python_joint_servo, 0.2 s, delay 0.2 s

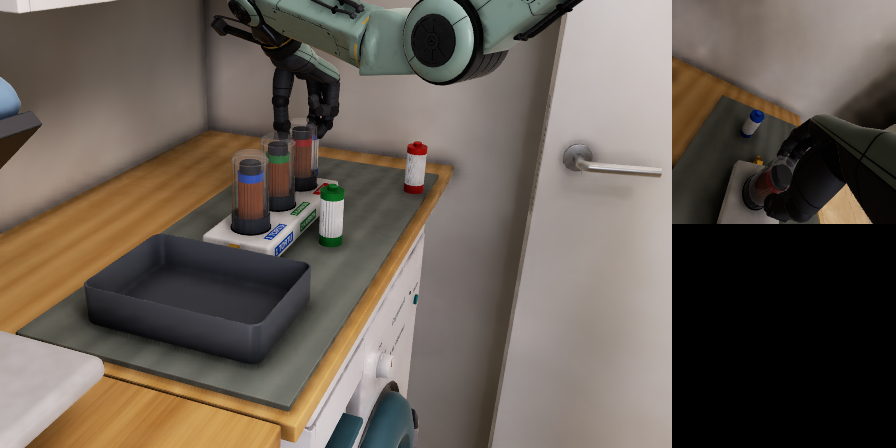R joints 1 42 57 -37 -97 84, 741 -129 149, 0 0 -100, 0 -100 0, 54, tips 20 16 149, 30 89 150, 8 89 150, -13 48 80. Torso joints 825. Camera -35 692 474, 59 -70 -41, -75 -66 4
arm.servo_j([0.009, 0.727, 1.002, -0.654, -1.688, 1.472])
arm.gripper.move(0.054)
arm.move_thumb(0.020, 0.016, 0.149)
arm.move_index(0.030, 0.089, 0.150)
arm.move_middle(0.008, 0.089, 0.150)
arm.move_ring(-0.013, 0.048, 0.080)
torso.move(0.825)

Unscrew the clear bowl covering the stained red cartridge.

arm.gripper.move(0.034)
arm.move_thumb(0.021, 0.034, 0.147)
arm.move_index(0.030, 0.079, 0.148)
arm.move_middle(0.008, 0.080, 0.148)
arm.move_ring(-0.013, 0.048, 0.078)
